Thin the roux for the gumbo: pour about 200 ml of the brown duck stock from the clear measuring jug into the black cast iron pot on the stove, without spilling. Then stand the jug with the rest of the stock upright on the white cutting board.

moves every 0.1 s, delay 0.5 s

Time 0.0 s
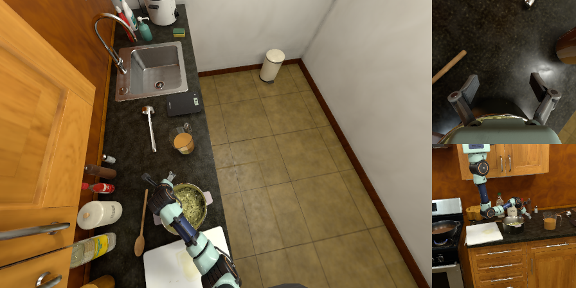C569 R434687273469587538563488577096e503643194 E489569

hold
E507500
E524500
E550500
E579499
E606499
E630499
E649499
E662499
E667499
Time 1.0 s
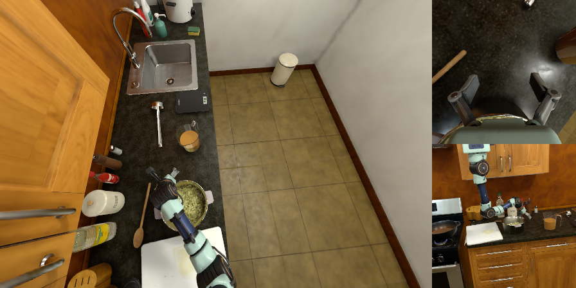C569 R439687281474587542572488568096e497643193 E497569

E665499
E657499
E644499
E623499
E597499
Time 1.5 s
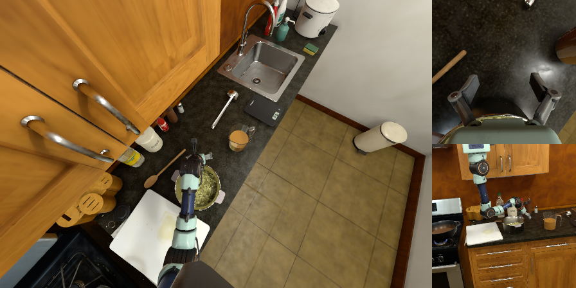C569 R485687310510587548599488500096e468643206 E540568

E566499
E537500
hold
hold
hold
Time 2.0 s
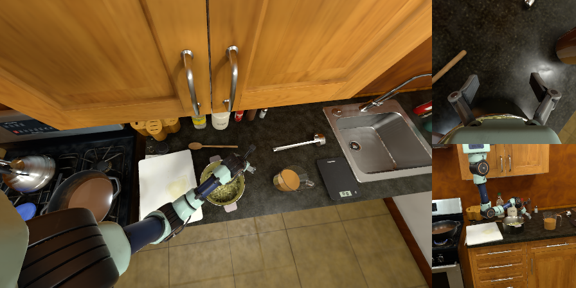C568 R538687300540587529573488433096e455644235 E583568

hold
hold
hold
R503495498
R506489495500499500500
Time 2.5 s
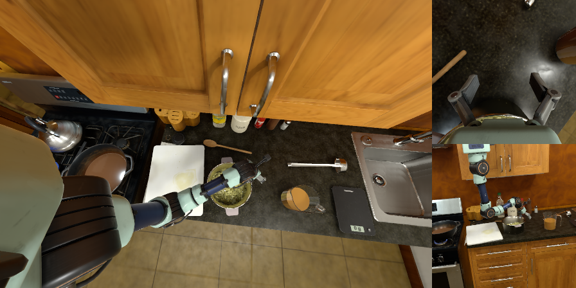C568 R552687289546587519556488418096e456644246 E596568

R511480490501499500500
R516472486501498500500
R522466482501497500500
R526463479501497500490
R529463476501496500500
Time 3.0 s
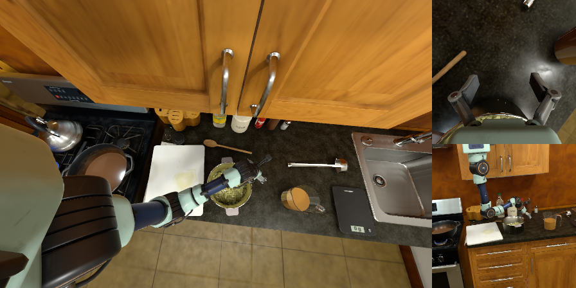C568 R553686289546587519556488418096e456644246 E596568

R530465476502495500476
R531468474502495501500
R532471472502494501475
R534472470503494500500
R534475469503493500471
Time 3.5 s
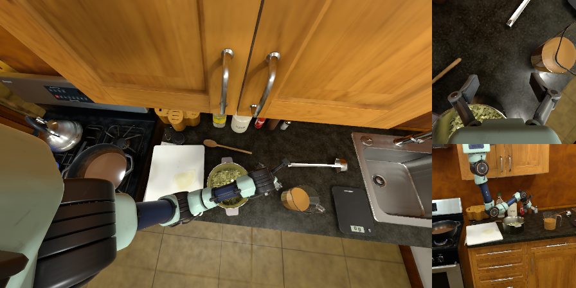C568 R563669279545586523560490421094e465642247 E596568

R534478467503493500500
R534480466503493500487
R532483465503493500500
R532484462503493499500
R529485461503493499500
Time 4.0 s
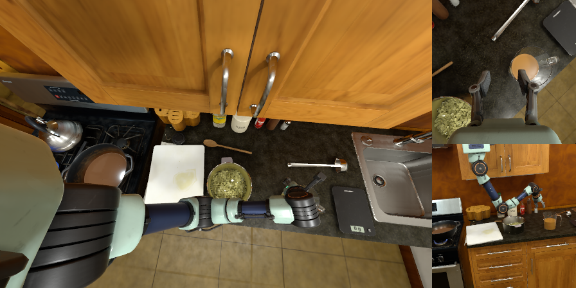C568 R579653265542585532568494427056e485636244 E596568

R527485459503493499500
R522486462502494500500
R516487467501497500500
R510490475
R504494485500500500500
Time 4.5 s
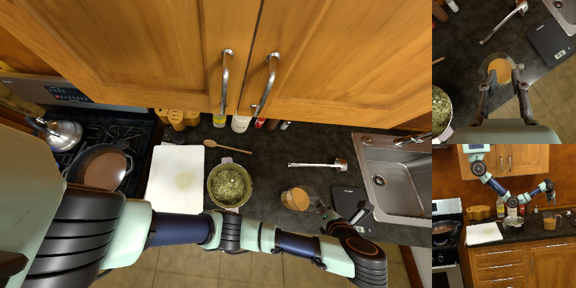C568 R599642244536583544579498438030e506623233 E596568

R502496493
hold
hold
R500501500
R500504500e499505500
